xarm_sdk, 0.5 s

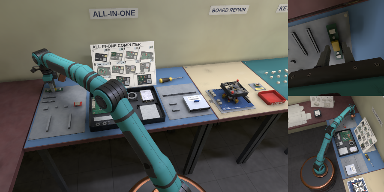R 685 708 29, 0 0 -100, 99 14 0, 32. Camera -293 213 786, 75 -8 -65, -7 -100 3
arm.set_servo_cartesian([685.0, 708.3, 29.2, 180.0, -0.1, 97.9])
arm.set_gripper_position(248)

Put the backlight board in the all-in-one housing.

arm.set_servo_cartesian([685.0, 708.6, 22.6, 180.0, -0.1, 97.9])
arm.set_gripper_position(0)
